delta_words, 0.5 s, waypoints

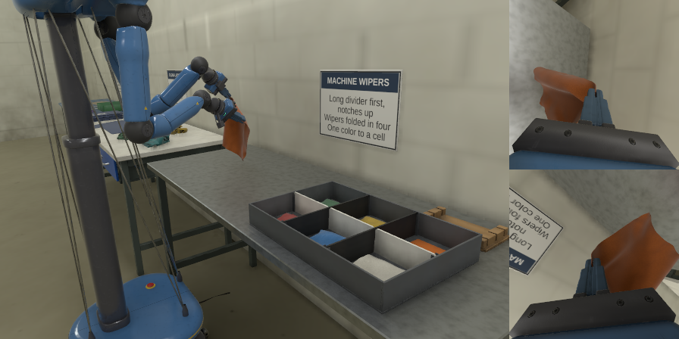R -68 253 1626, 68 48 56, -70 65 30, 2. L -137 159 1765, 44 63 64, 63 -72 29, 2. Base. Camera 512, -1 29 96, 100 5 0

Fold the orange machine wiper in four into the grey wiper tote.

R right 15 up 24 near 10 tipnear 16 ccw 8 tipright 3 close 2 L left 4 down 21 away 10 tipnear 7 cw 5 tipright 4 close 2 B500499500
